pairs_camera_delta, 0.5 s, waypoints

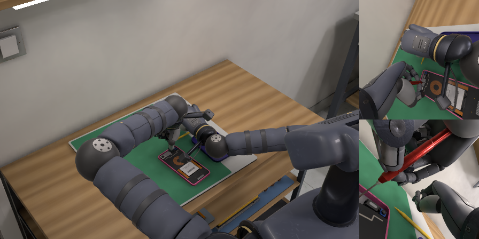R -5 -2 1457, -27 -1 96, -50 -85 -15, 0, tips 35 65 102, 21 42 64, 5 40 64, -10 38 59, -22 38 55. L -31 91 1339, -10 87 47, 12 48 -87, 0, tips 18 -36 107, 18 -57 108, 6 -45 63, -10 -43 56, -22 -42 51. Base. Camera 1796, 2 -75 -66

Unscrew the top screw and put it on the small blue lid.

R: position x=+0 y=+0 z=+1 thumb thumb_x=+0 thumb_y=+0 thumb_z=+0 index index_x=+0 index_y=+0 index_z=+1 middle middle_x=+0 middle_y=+0 middle_z=+0 ring ring_x=+0 ring_y=+0 ring_z=+0 little little_x=+0 little_y=+0 little_z=+0 | L: position x=+2 y=+3 z=+1 rotation rx=+0.3 ry=-13.5 rz=-11.4 thumb thumb_x=+0 thumb_y=-8 thumb_z=-5 index index_x=+1 index_y=+6 index_z=-3 middle middle_x=+0 middle_y=+0 middle_z=+0 ring ring_x=+1 ring_y=+1 ring_z=+1 little little_x=+1 little_y=+1 little_z=+1 | base forward=+0 left=+0 turn_left=+0.0
